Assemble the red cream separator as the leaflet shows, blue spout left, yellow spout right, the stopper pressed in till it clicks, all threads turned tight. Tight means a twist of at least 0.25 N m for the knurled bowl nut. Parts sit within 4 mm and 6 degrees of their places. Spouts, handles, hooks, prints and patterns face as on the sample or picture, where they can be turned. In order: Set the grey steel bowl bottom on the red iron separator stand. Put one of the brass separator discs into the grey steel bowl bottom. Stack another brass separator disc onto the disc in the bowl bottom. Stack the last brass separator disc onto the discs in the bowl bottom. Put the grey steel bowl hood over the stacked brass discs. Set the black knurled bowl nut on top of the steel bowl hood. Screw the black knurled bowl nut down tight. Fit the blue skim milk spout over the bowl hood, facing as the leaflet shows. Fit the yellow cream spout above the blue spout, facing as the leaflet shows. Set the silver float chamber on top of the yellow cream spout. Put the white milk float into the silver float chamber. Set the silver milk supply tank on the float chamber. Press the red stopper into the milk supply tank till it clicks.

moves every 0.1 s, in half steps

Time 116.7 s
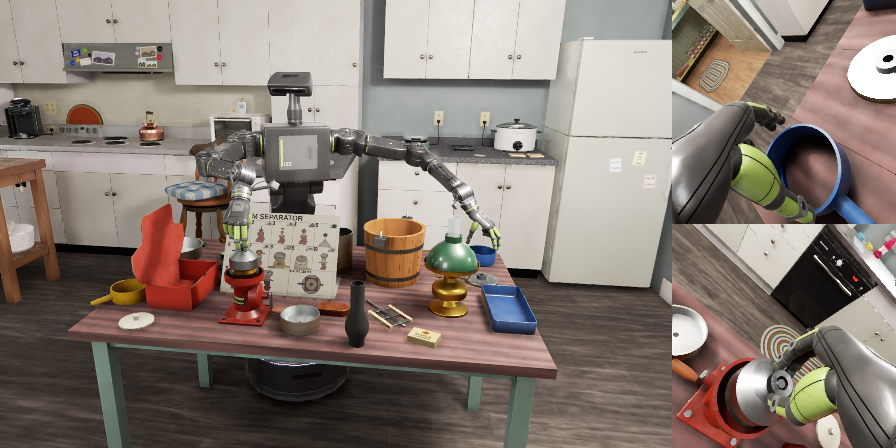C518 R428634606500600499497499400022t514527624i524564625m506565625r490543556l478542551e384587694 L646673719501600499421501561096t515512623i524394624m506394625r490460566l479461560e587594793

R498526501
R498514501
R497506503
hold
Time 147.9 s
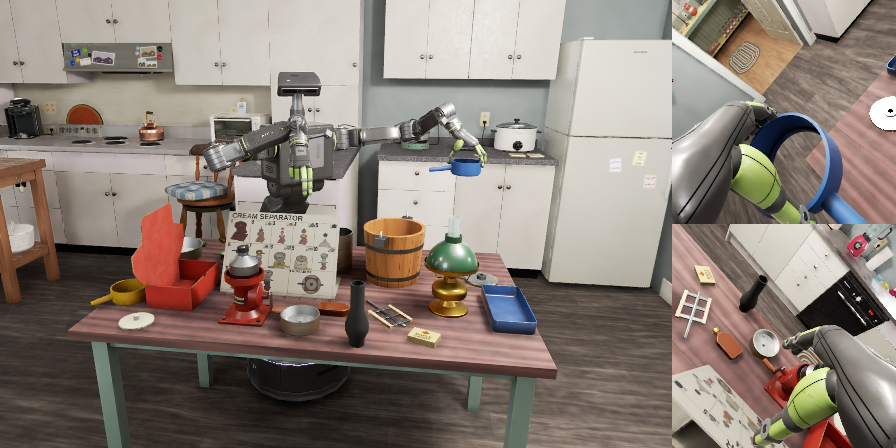C518 R473600655501600499514499401096t515488623i524605625m506607625r490541566l479539560e397579676 L628593735500600500410500544096t516519620i522390622m504391625r488395623l472397603e583573814

hold
hold
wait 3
B499500500
B493499498
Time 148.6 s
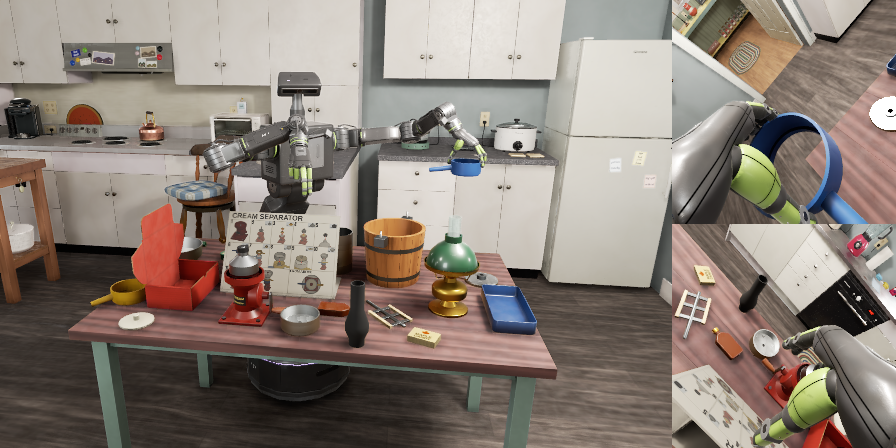C518 R473600655501600499514499401096t515488623i524605625m506607625r490541566l479539560e397579676 L628593735500600500410500544096t516519620i522390622m504391625r488395623l472397603e583573814

B484498494
R493496504 B473498490
B464497488
B456496485
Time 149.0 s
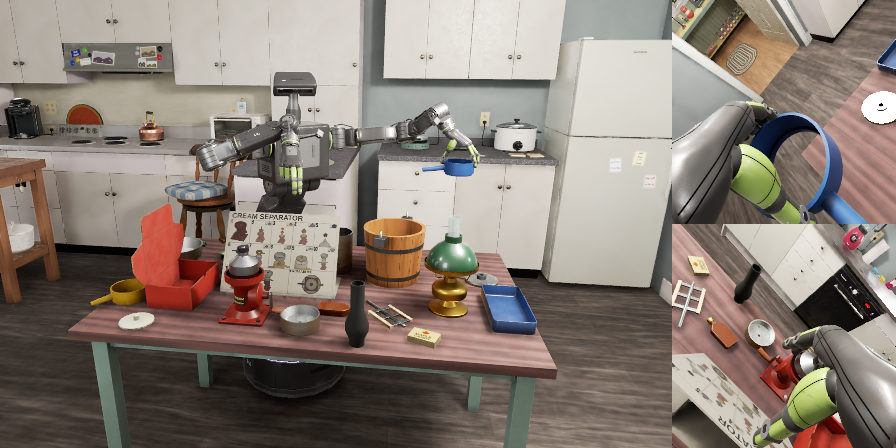C518 R462600662500600499511499401096t515488623i524605625m506607625r490541566l479539560e386579686 L619594738500600500411500546096t516519620i522390622m504391625r488395623l472397603e576573819

B449495483
B443495480
B438495479
B435494477
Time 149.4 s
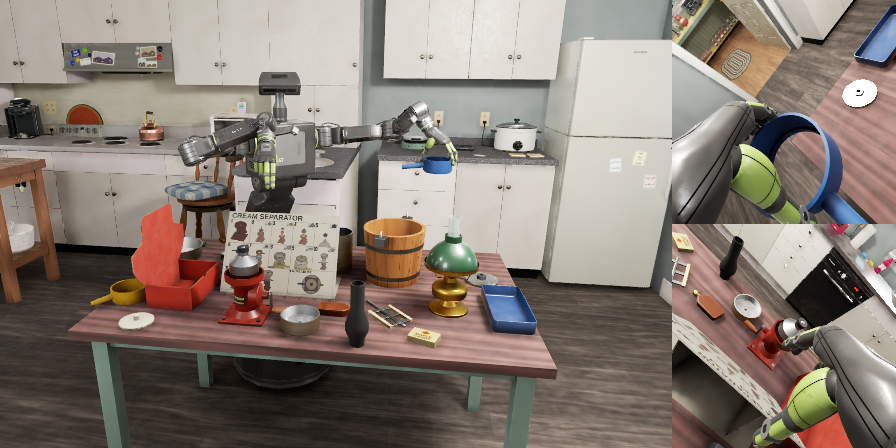C518 R438600680501600499506499400096t515488623i524605625m506607625r490541566l479539560e364579708 L599593746500600500414500551096t516519620i522390622m504391625r488395623l472397603e561573830

R499498504 B433494477
B432494477
B433495477
B436495477
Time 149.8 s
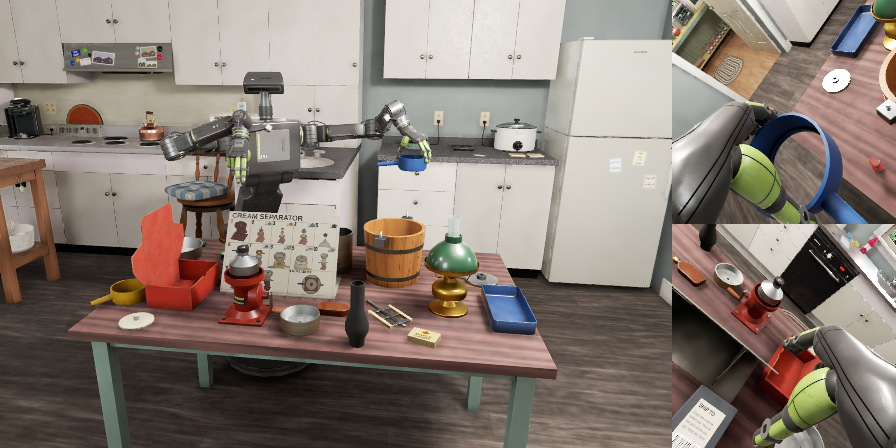C518 R413600701501600499499499400096t515488623i524605625m506607625r490541566l479539560e338579737 L578593757500600500418500557096t516519620i522390622m504391625r488395623l472397603e543573844

B439495479
B443495480
B450496482
B457496485
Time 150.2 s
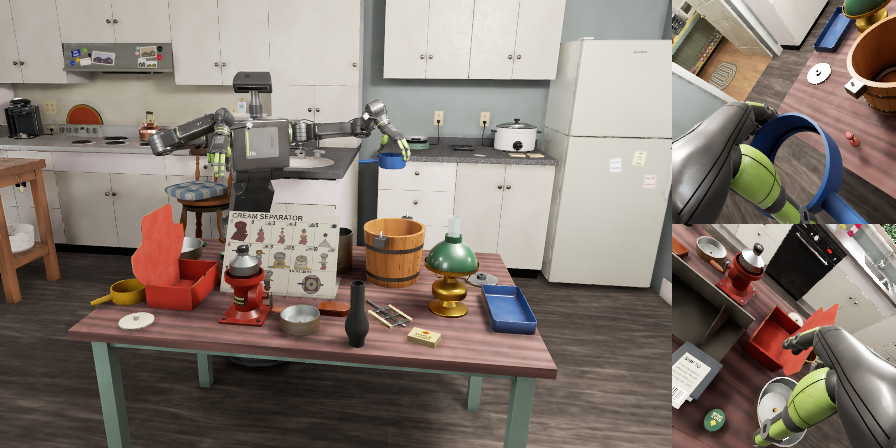C518 R388600726501600499492499400096t515488623i524605625m506607625r490541566l479539560e319579763 L556593770500600500422500562096t516519620i522390622m504391625r488395623l472397603e529573857

B465496488
B474497491
B484499494
B492499498
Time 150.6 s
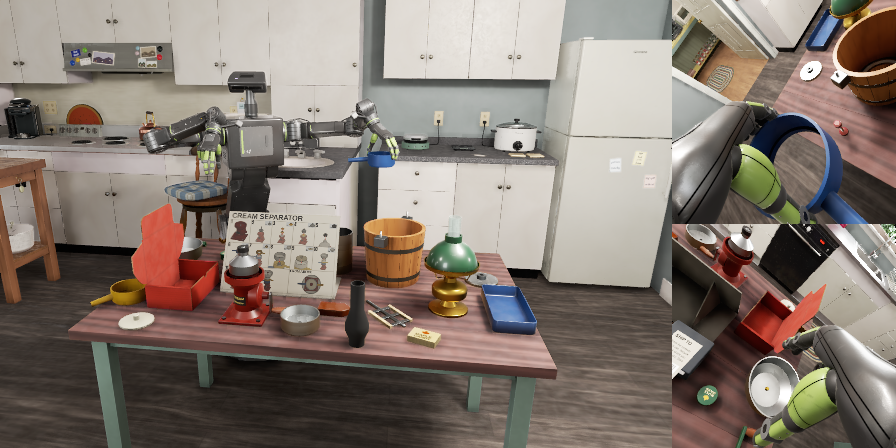C518 R377600737501600499489499401096t515488623i524605625m506607625r490541566l479539560e310579776 L547593777500600500424501565096t516519620i522390622m504391625r488395623l472397603e523573864

B497496500
B496489500
B492480500
B488471500
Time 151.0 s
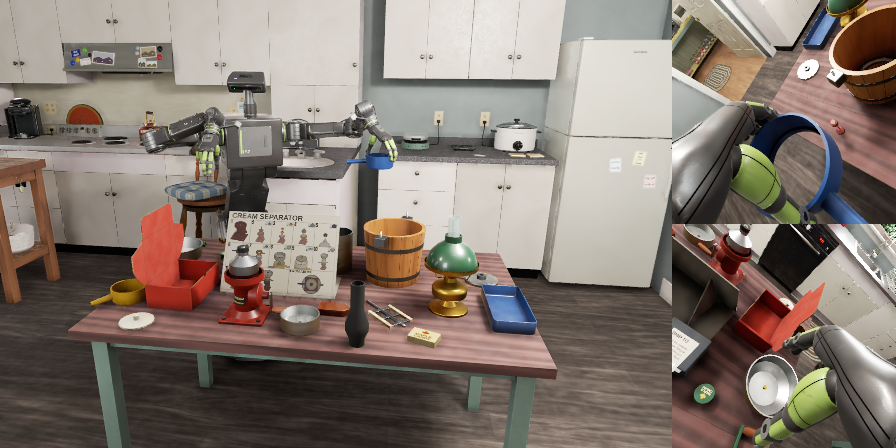C518 R375600736500600499489499401096t515488623i524605625m506607625r490541566l479539560e304579776 L544595776499600500424499564096t516519620i522390622m504391625r488395623l472397603e518573864

R483496508501500498500 B485464500
B482457499
B479450499
B478446500
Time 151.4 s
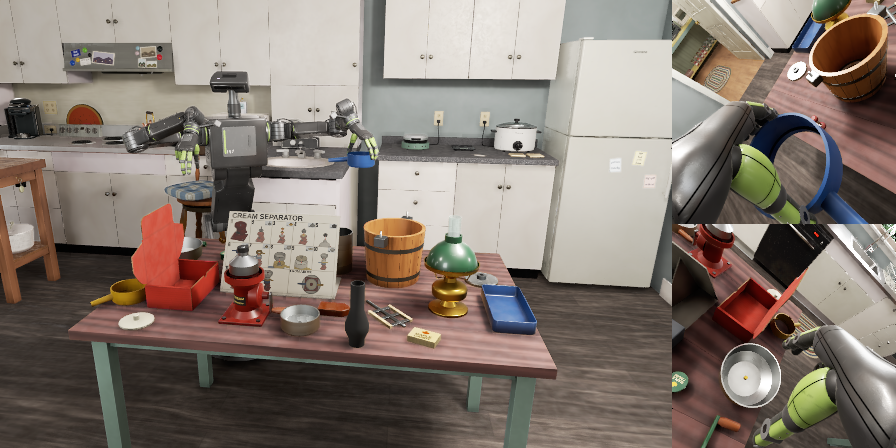C518 R353600737500600499489499401096t515488623i524605625m506607625r490541566l479539560e284579776 L522593776500600500424500565096t516519620i522390622m504391625r488395623l472397603e498573864

B476442500
R498498499 B475439500
B474438499
B474437499
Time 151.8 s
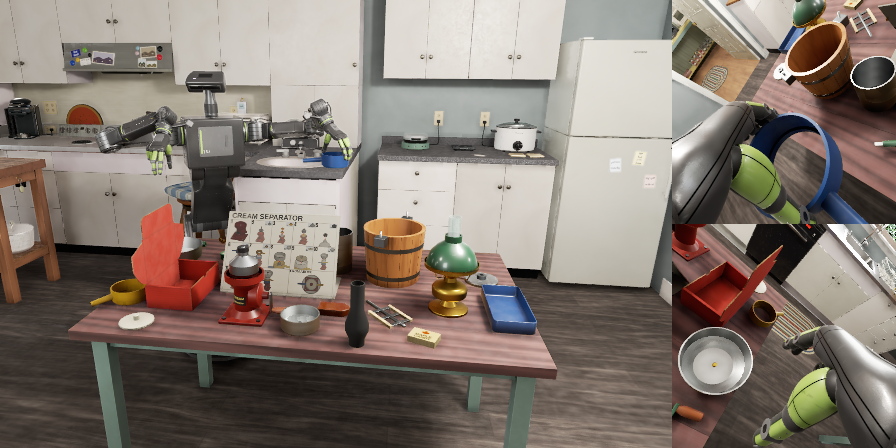C518 R324600736500600500489500401096t515488623i524605625m506607625r490541566l479539560e256579775 L494593775500600500424500565096t516519620i522390622m504391625r488395623l472397603e470573863

B474437500
B475439500
B476441500
B478446499
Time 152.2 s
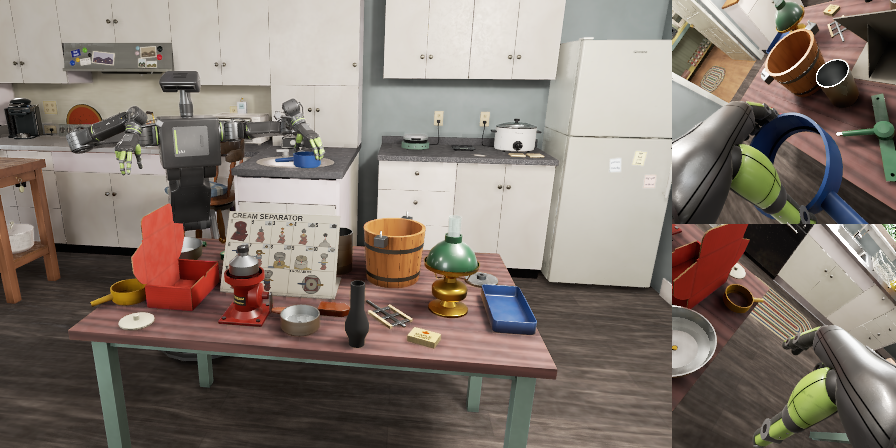C518 R298600736501600500489500401096t515488623i524605625m506607625r490541566l479539560e227579775 L468593775500600500424500565096t516519620i522390622m504391625r488395623l472397603e440573863

B480452500
B482457500
B485465500
B489473499
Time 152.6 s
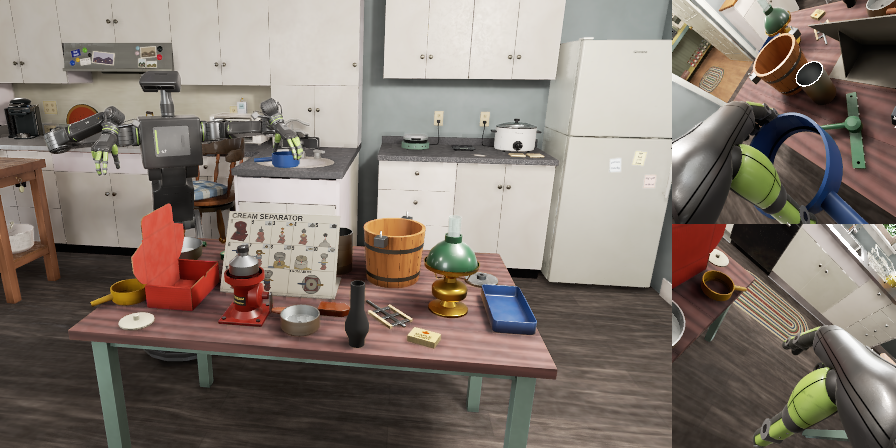C518 R273600735501600500489500401096t515488623i524605625m506607625r490541566l479539560e206579775 L443593774501600500424500565096t516519620i522390622m504391625r488395623l472397603e420573862

B492480500
B495489500
B499495500
B503495501
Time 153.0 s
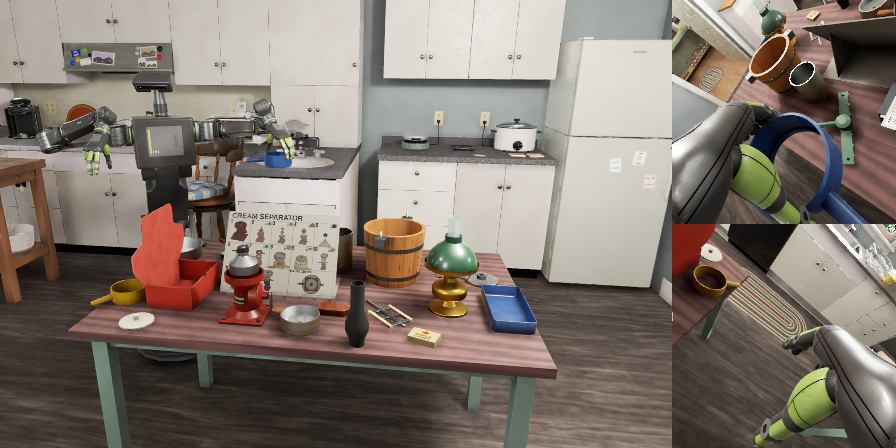C518 R267600735501600500489500401096t515488623i524605625m506607625r490541566l479539560e200579775 L437593774500600500424500565096t516519620i522390622m504391625r488395623l472397603e414573862

B507490504
B510483506
B514476508
B517469510
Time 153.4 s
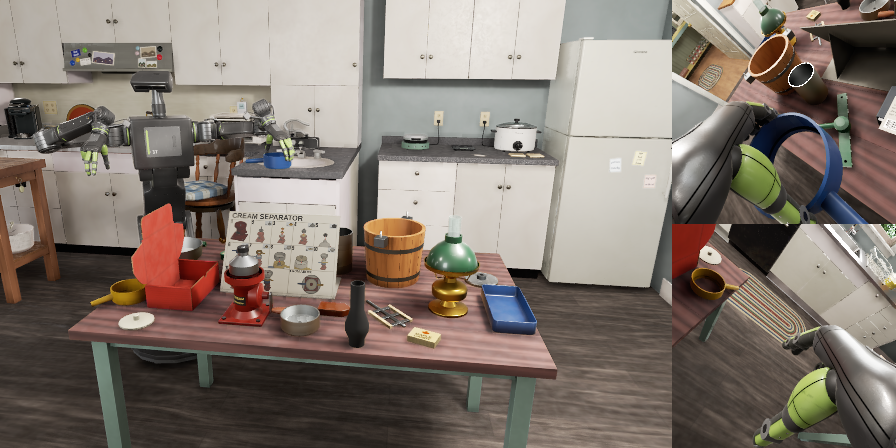C518 R266600729500600499491499400096t515488623i524605625m506607625r490541566l479539560e197579767 L435594770500600500423500564096t516519620i522390622m504391625r488395623l472397603e409573857

B520464512
B524459513
B527455515
B529451516
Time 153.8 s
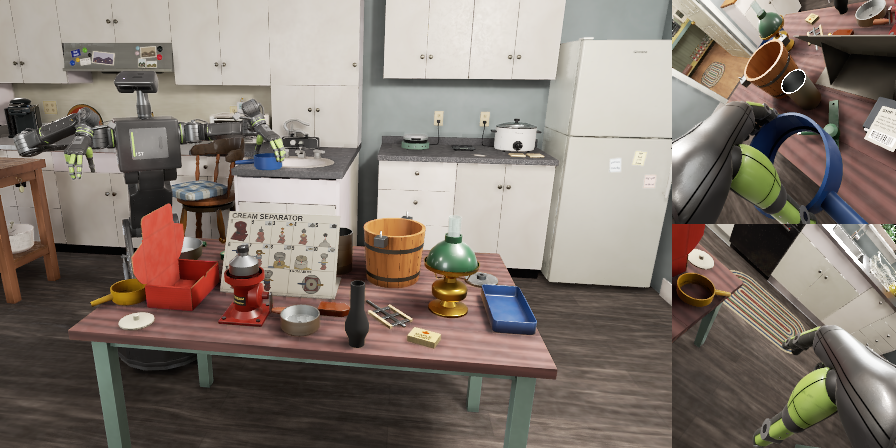C518 R260600712500600499495499400096t515488623i524605625m506607625r490541566l479539560e189579747 L427593760500600500420500561096t516519620i522390622m504391625r488395623l472397603e398573846

B531447518
B533444519
B535442519
B536441519
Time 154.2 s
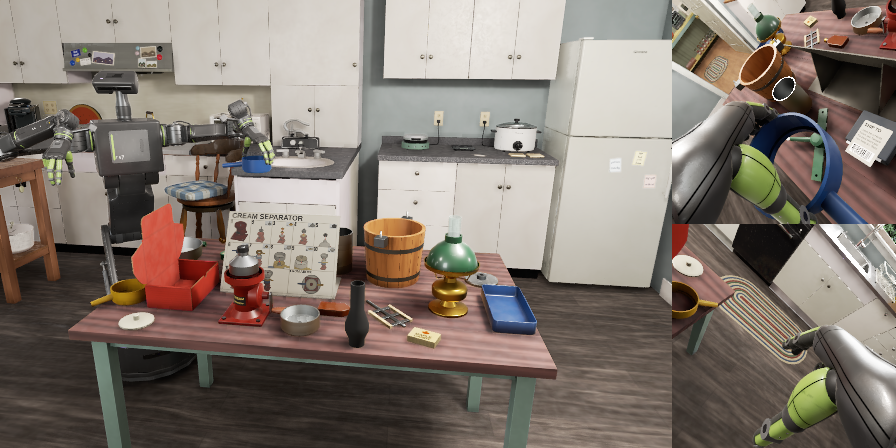C518 R252600688500600500500500400096t515488623i524605625m506607625r490541566l479539560e180579719 L416593745500600500417500556096t516519620i522390622m504391625r488395623l472397603e383573830

B537439520
B536439521
B536439520
B536440520
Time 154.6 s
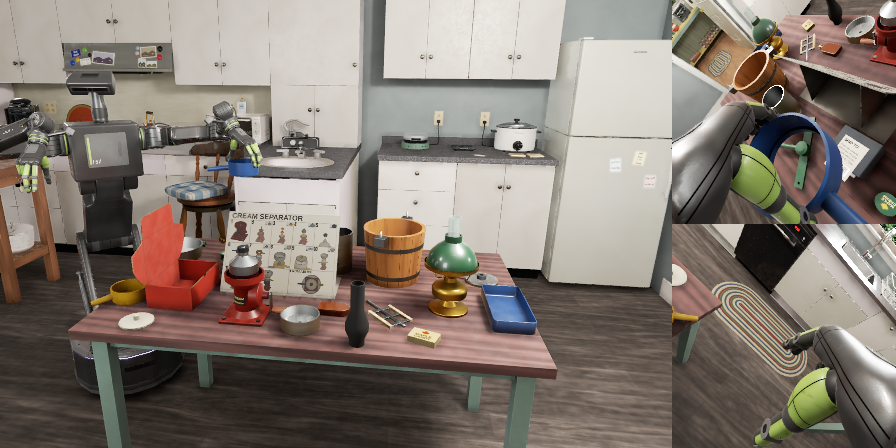C518 R246600660500600500507500400096t515488623i524605625m506607625r490541566l479539560e172579687 L406593728500600500414500551096t516519620i522390622m504391625r488395623l472397603e367573811

B534442519
B533444519
B532447518
B530450517
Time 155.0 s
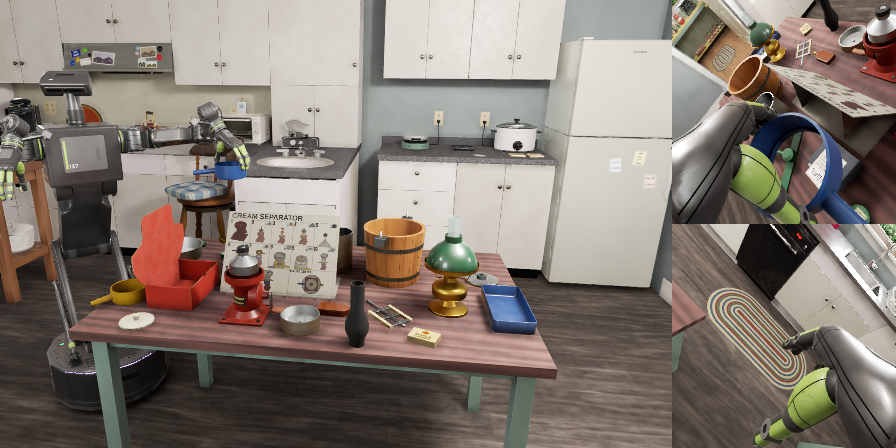C518 R241600635501600500512500401096t515488623i524605625m506607625r490541566l479539560e166579658 L398593712500600500411500546096t516519620i522390622m504391625r488395623l472397603e354573792

B526455515
B524459513
B521465511
B517470510
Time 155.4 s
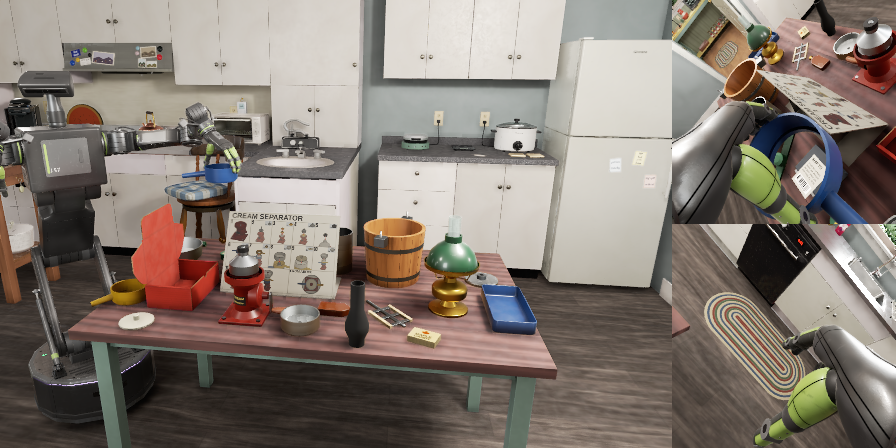C518 R239600618501600500516500401096t515488623i524605625m506607625r490541566l479539560e163579636 L392593700500600500409500542096t516519620i522390622m504391625r488395623l472397603e345573778

B514476508
B510482506
B507489504
hold
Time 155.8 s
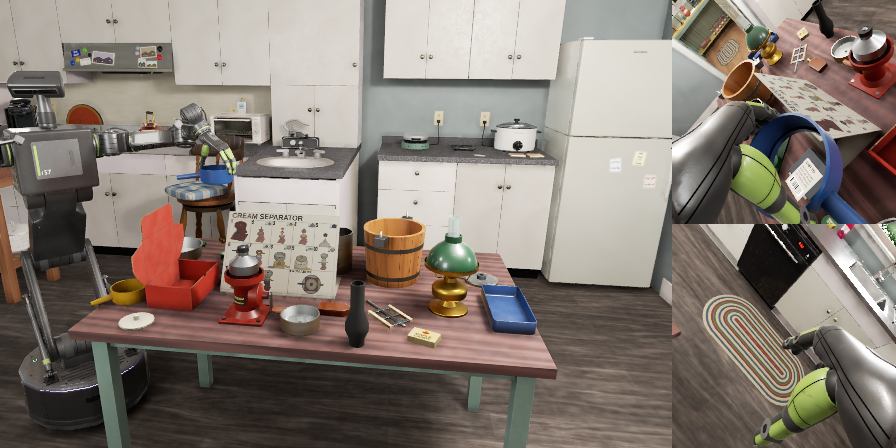C518 R238600607501600500518500402096t515488623i524605625m506607625r490541566l479539560e162579626 L390593693500600500408500540096t516519620i522390622m504391625r488395623l472397603e341573772

hold
hold
hold
hold
